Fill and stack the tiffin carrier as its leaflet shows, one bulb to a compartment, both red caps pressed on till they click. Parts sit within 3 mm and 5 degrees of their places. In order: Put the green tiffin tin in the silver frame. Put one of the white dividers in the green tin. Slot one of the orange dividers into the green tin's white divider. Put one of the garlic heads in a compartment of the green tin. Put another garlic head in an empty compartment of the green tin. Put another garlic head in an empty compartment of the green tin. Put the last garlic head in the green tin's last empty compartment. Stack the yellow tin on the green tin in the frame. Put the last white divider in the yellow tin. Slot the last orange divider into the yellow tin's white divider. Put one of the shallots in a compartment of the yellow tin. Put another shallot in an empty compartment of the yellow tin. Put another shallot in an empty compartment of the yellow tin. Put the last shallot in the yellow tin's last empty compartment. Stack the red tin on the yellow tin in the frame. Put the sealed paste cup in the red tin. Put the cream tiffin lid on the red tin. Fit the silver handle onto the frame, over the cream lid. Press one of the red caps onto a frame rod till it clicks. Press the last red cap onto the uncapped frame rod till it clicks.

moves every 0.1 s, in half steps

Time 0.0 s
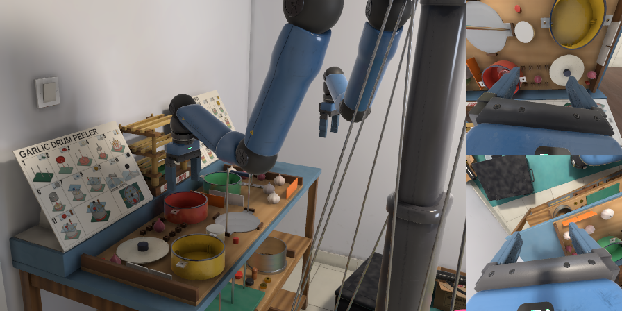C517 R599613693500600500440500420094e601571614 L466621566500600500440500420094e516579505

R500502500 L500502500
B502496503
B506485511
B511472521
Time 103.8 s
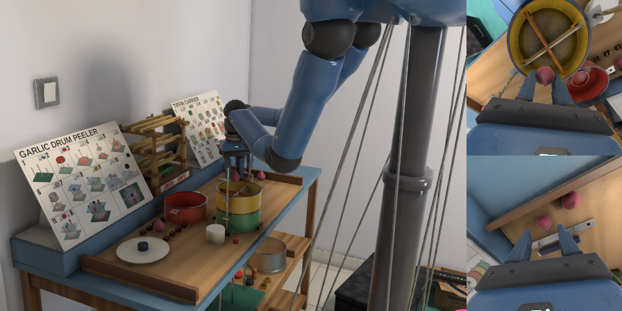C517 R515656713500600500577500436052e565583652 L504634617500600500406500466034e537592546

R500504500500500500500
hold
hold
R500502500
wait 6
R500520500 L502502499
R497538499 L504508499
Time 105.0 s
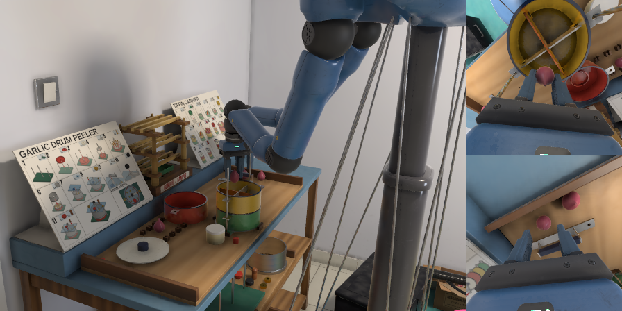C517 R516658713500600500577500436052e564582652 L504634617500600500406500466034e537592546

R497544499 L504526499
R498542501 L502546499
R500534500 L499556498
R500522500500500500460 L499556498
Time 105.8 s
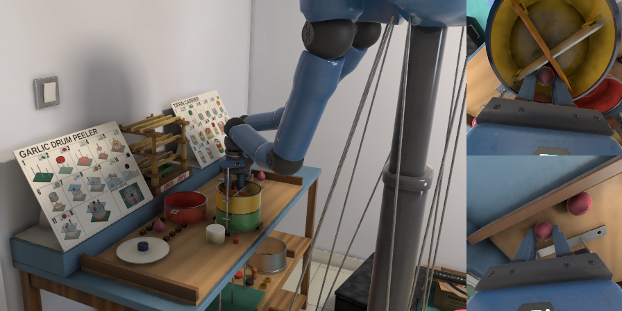C517 R515667712500600500577500436034e562579655 L504649617500600500406500466034e538593544

hold
hold
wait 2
R498504501
R497504502
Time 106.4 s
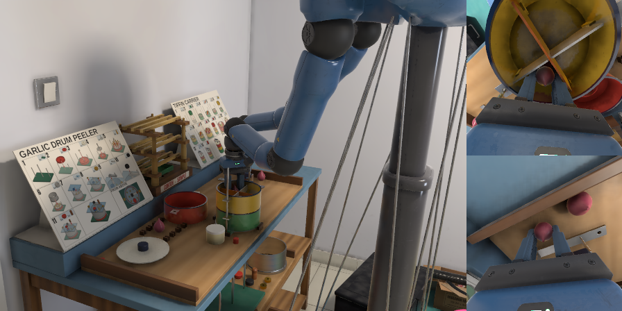C517 R515667712500600500577500436034e562579655 L504648617500600500406500466034e538593544

hold
hold
hold
L500502500500498500510
L500502500500500500504
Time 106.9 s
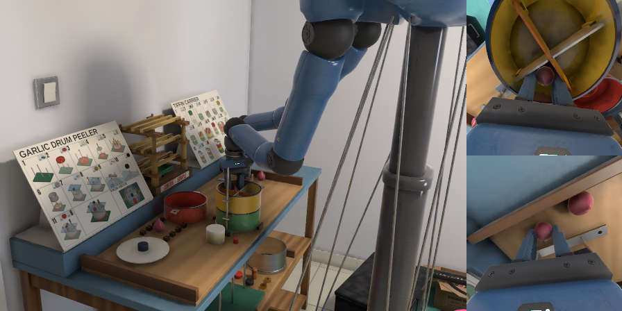C517 R515667713500600500577500436034e561579656 L504648617500600500406500465034e538593544

hold
hold
hold
hold
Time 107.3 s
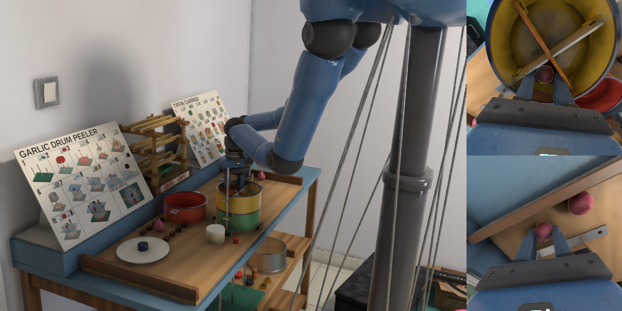C517 R515667713500600500577500436034e561579656 L504648617500600500406500466038e538593544

hold
hold
R501490502 L500492500
R500470500 L500474500
R497448492500502500500 L500456500
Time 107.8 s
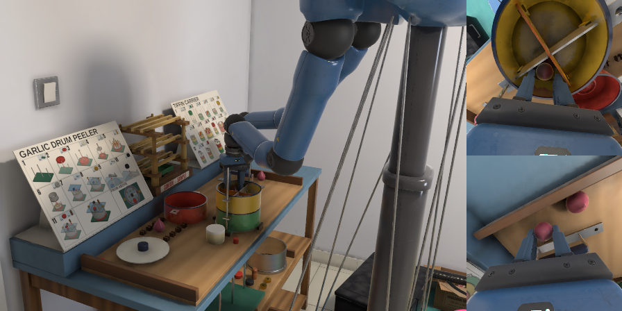C517 R515662712500600500577500436034e563580654 L504644617500600500406500466038e538593544

R497426478501504502500 L502446499
R495420455503508505500 L495446496500496500500
R492426425503514508500 L483450492501492502500
R488436401501520509500 L461454483501486502511
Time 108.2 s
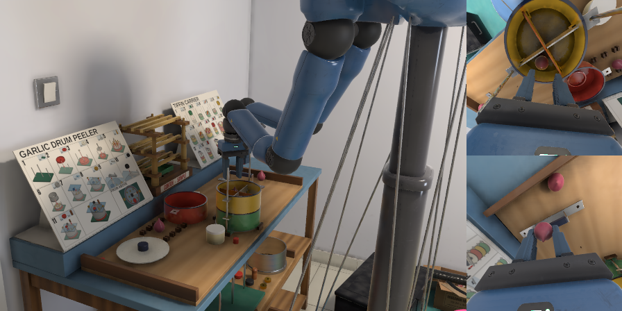C517 R514647703496600502572505431034e570589642 L502633616499600500407500463038e537593545

R482450386501522509500 L436458471501480502500
R479460378501520509500 L418470462503476501500
R478464377501520509500 L409490456503476501500
R477468375500520507500 L406514451501478502500
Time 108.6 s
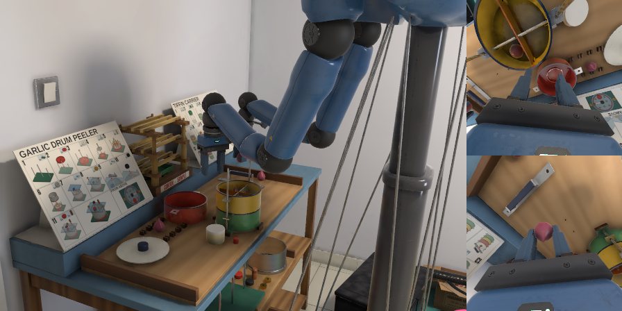C517 R509635674489599506558512419034e578597626 L483627607499600502416500446049e530592544

R474470374499518506500 L405536447502480503500
R473470376499516506500 L405550447501482502500
R473472373498516504500 L408560447500482500500
R475478372496516501500 L412564449500480500500
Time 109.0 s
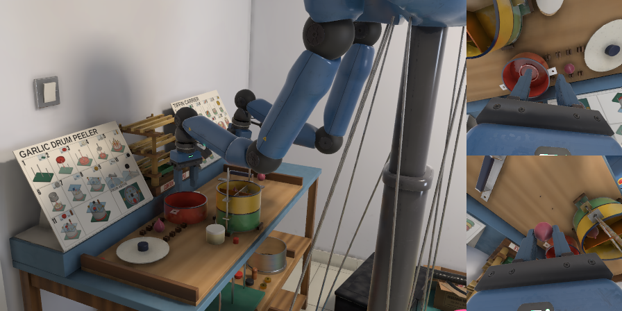C517 R504628646486599508547513413034e582599616 L462638595498600503425501434049e523591540

R472482371494514499500 L418564455497480499500
R475490372493512497500 L431560463496482498500
R480500375494512495500 L445556470497486499500
R485514387493512490500 L459550480498490501500
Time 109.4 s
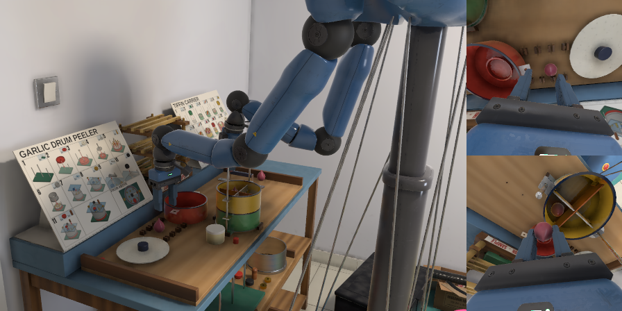C517 R499626618490599506538509408034e579598611 L448651587500600500434500425049e514586540

R489524403491508487500 L473540485498494501500
R494528424492504488500 L483528490500496500500
R494528446493504490500 L489518495500498500500
R495524465 L494512499
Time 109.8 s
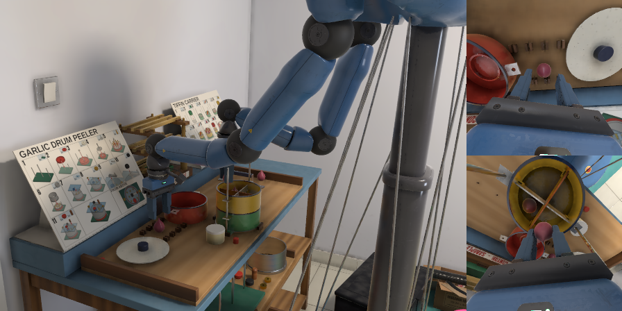C517 R497632604499600501535501406034e575597608 L444656585500600500436500423049e510584541

R497516478498500497500
R499510488
R499504496497500499500
hold
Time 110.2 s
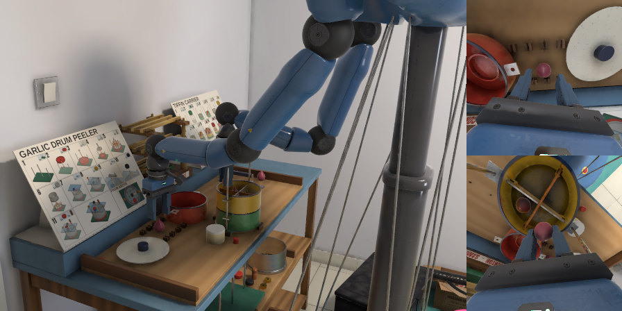C517 R497633601500600499535499406034e574597608 L444656585500600500436500424049e509584541

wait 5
R502502499
hold
hold
hold
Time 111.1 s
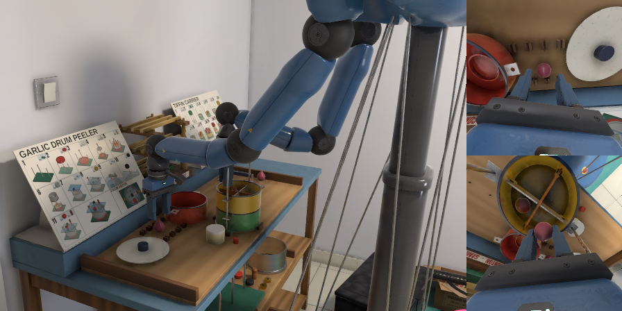C517 R497633601500600499535499406034e574597608 L444656585500600500436500424049e509584541

R500506500 L502520499500498500500
R500514500503502501500 L503536498
R500530500 L503544498
R500546500500500500500 L500542500
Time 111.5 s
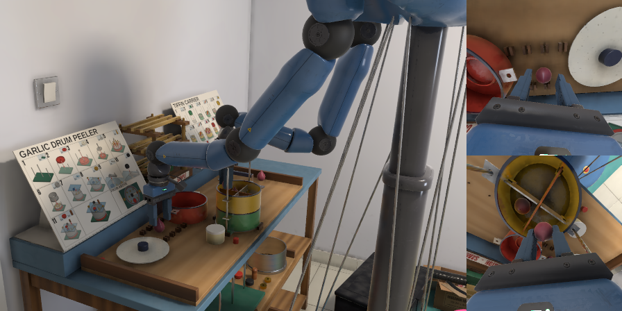C517 R497635601500600501534501406034e575597607 L445661584500600500436500423049e509583542

R500554500 L498534501
R500556500 L498524501500500500460
R500544500 L500512500500500500460
R502528499 L500504500500500500460
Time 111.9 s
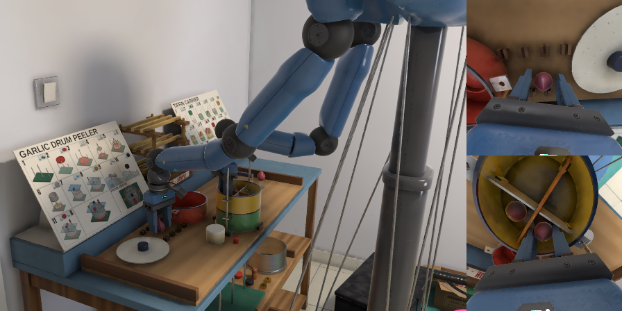C517 R497647601500600500534500406034e576598608 L445667584500600500436500423049e507581543

hold
R500504500 L500502500500500500460
hold
R500502500
hold
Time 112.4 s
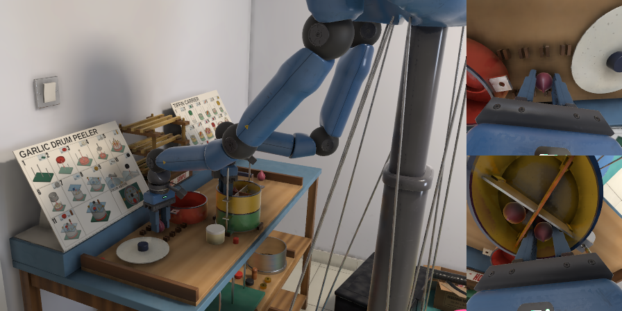C517 R497649601500600500534500406034e577598608 L445667584500600500436500423034e507581543

hold
R500502500500500500510
R500502500500500500504
hold
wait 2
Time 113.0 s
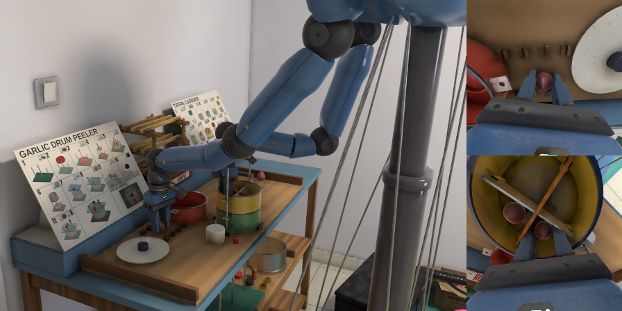C517 R497649601500600500534500406038e577598608 L445667584500600500436500423034e507581543

hold
R500494500
R500480500
R500466500
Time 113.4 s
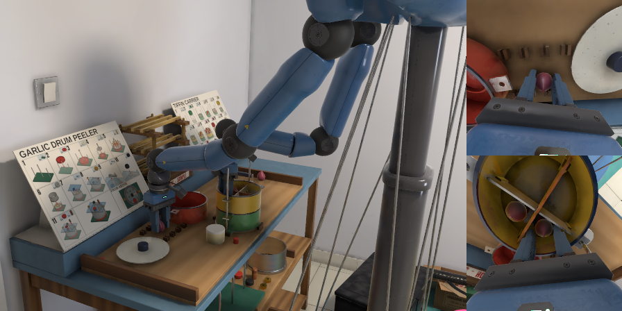C517 R497646601500600500534500406038e576598608 L445667584500600500436500423034e507581543

R500456500
R500458500
R500468500
R502480499
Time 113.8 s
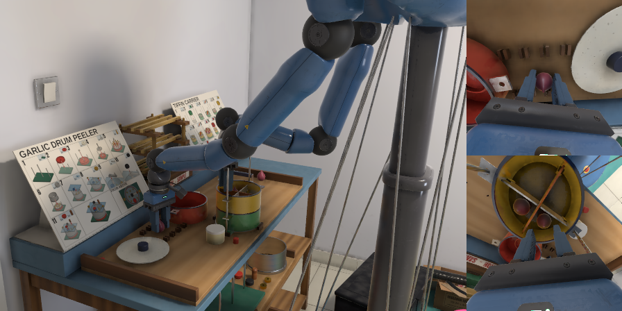C517 R497637601500600500534500406038e575597608 L445667584500600500436500423034e507581543

R500488500
R500494500
R500498500
hold
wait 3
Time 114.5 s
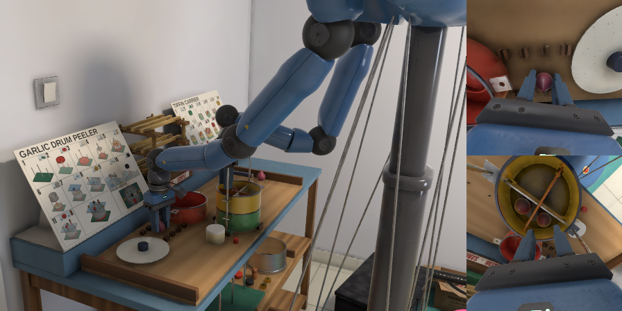C517 R497635601500600500534500406038e574597608 L445667584500600500436500423034e507581543

R500498500 L498498501
R500484500e497482499 L498486501e503486498
R500468500e497466499 L500468500e503470498
R500456500e496458501 L501456502e507464495
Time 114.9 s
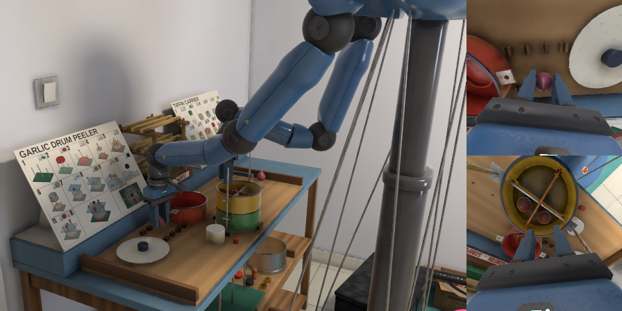C517 R497631601500600500534500406038e574594608 L445663584500600500436500423034e507578543

R502454499e494460499 L503454501e507466495
R502458499e497460499 L500460500e505464497
R500464500e497460499 L500466500e502462499
R500476500e500460500 L498474501e498460501
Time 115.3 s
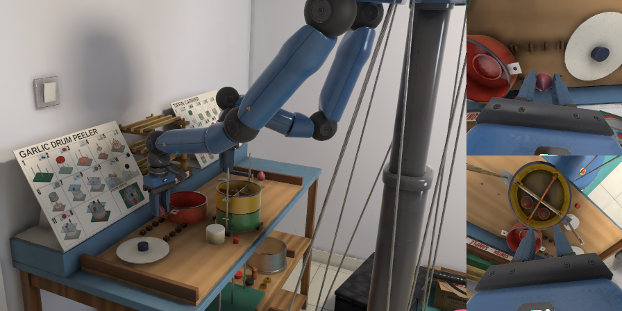C517 R497620601500600500534500406038e574585608 L445652584500600500436500423034e508570542

R500490500e500474500 Le498470501
L498500501
hold
hold
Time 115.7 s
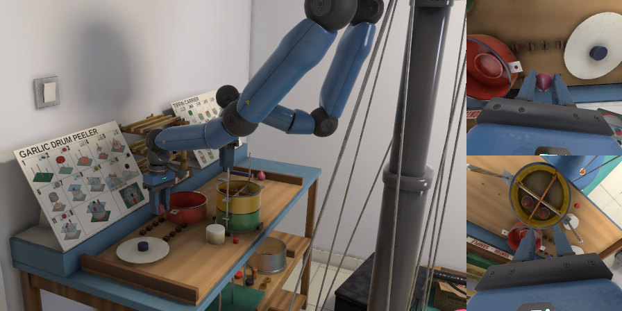C517 R497619601500600500534500406038e574582608 L445652584500600500436500423034e507566543

hold
R505506514500508500500
R511510534499520498500 L503500501
R519514552499532498500 L515492504501502502500
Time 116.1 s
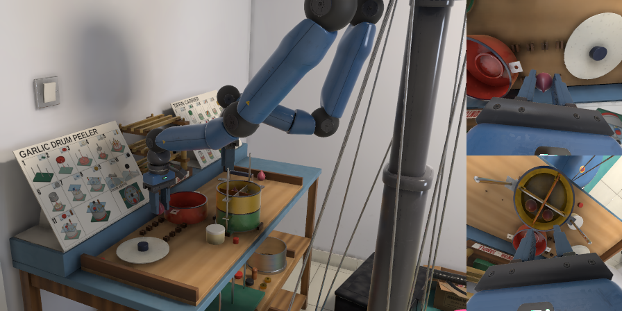C517 R499621606501600500524499403038e576582609 L445651584500600500436500423034e507566543

R525520568499540498514 L531484510501506502500
R530524582501548497500 L553470517502512503500
R531524588502554499500 L571458522503518505500
R531524588503554501500 L586452526503526505500
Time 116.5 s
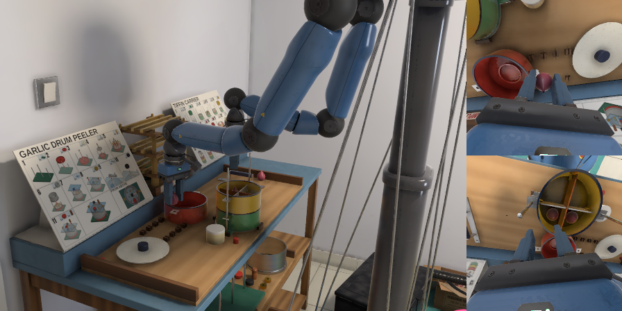C517 R504625622502600499492499400040e581583612 L456644588497600502430499429034e520574538

R529526587503554501500 L594450530502532503500
R527528588503556501500 L597452535500530500500
R527530588501556502500 L598454537498528497500
R526530587502554503500 L603460533494524495500
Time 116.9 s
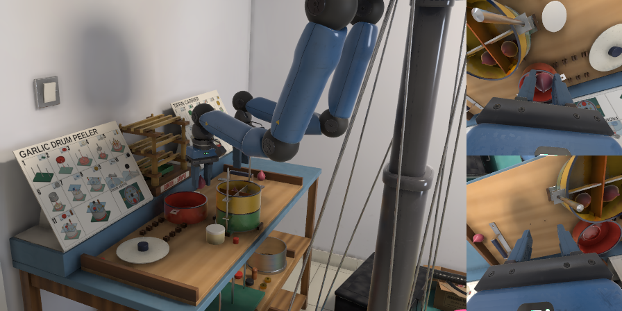C517 R511631644500600499447499416052e584584615 L480632596497600502414499448034e533580534

R526530587504554502500 L607468528493522493500
R529530587503554501500 L603482516495520493500
R526530587501554502500 L597496504498518497500
R526530587502556503500 L584512491499514498500
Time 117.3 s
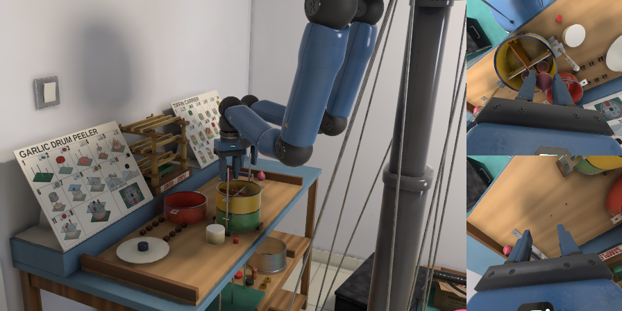C517 R517637661499600500420499440052e585583618 L500628599500600500408499460034e541582531

R524530588502556503500 L566522483500510500500
R524530588501554502500 L546524483502506499500
R524530588500554500500 L529522485502504499500
R524532588500554500500 L516518491
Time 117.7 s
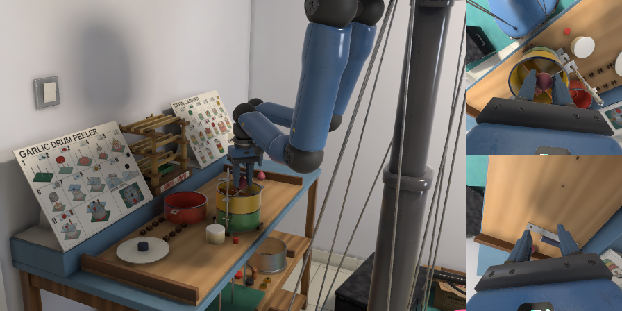C517 R523644683498600500401498485052e582582625 L511633595500600500406500465034e547584524

R526534587500554500500 L509512496
R526534584499552498500 L505506497
R527534578501548497500 L502504499
R525530565502540499500
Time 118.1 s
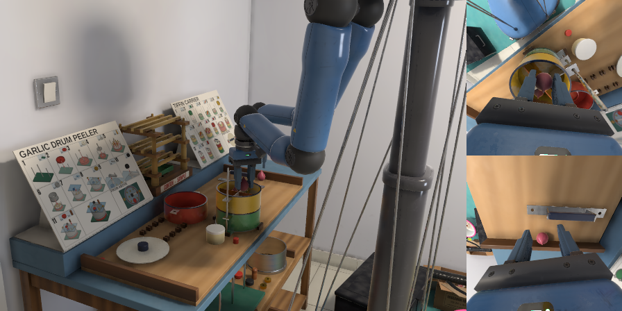C517 R528651699499600500402499519052e577578637 L512633595500600500406500465034e548584523

R522526553500532500500
R517520542499524498500
R513514530501518497500
R508510519502512499500
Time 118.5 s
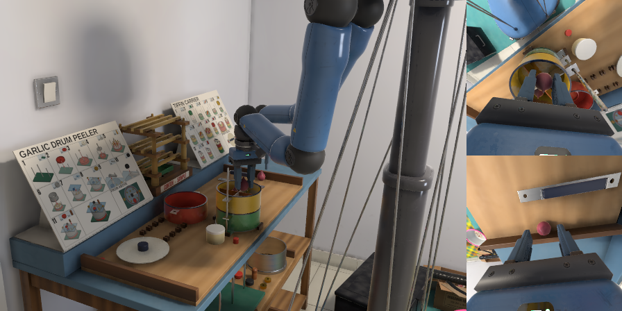C517 R533655709500600500408500540052e575574645 L512633595500600500406500465034e547584523

R504508509501508502500
R501504504
hold
hold
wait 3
